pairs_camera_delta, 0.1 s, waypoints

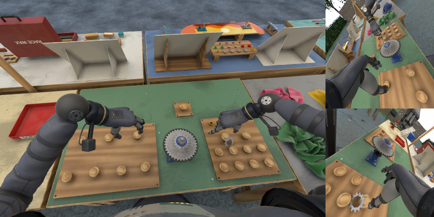R 278 108 675, -3 58 82, -100 4 -6, 71, tips 15 -12 123, 15 106 124, 6 43 74, -10 40 66, -21 39 59. L -123 91 542, 0 57 82, -93 29 -21, 60, tips 15 -9 124, 24 -84 125, 6 -84 125, -10 -41 66, -21 -39 60. Base. Head -5 55. Camera 720, 0 -57 -82

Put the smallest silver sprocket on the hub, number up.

R: position x=+2 y=+3 z=+1 rotation rx=+2.0 ry=-1.2 rz=-0.4 grip=-20 thumb thumb_x=+0 thumb_y=+16 thumb_z=+0 index index_x=+0 index_y=-11 index_z=+2 middle middle_x=+0 middle_y=+0 middle_z=+0 ring ring_x=+0 ring_y=+0 ring_z=+0 little little_x=+1 little_y=+0 little_z=+1 | L: position x=+0 y=+0 z=+0 grip=+1 thumb thumb_x=+0 thumb_y=+0 thumb_z=+0 index index_x=+0 index_y=+0 index_z=+0 middle middle_x=+0 middle_y=+0 middle_z=+0 little little_x=+0 little_y=+0 little_z=+0 | base forward=+0 left=+0 turn_left=+0.0 | head pan=+0.7 tilt=-0.4
